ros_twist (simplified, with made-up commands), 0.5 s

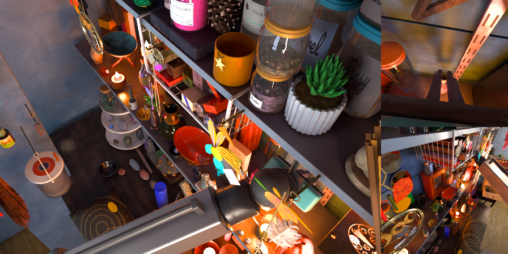R 807 -597 537, 69 -25 -67, -34 -94 0, 14. Camera 296 -556 1274, 52 33 -79, 53 -85 0

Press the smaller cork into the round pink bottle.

twist: {linear: {x: 0.014, y: -0.006, z: -0.023}, angular: {x: 0.05, y: 0.15, z: -0.02}}
gripper: {position: 0.000}
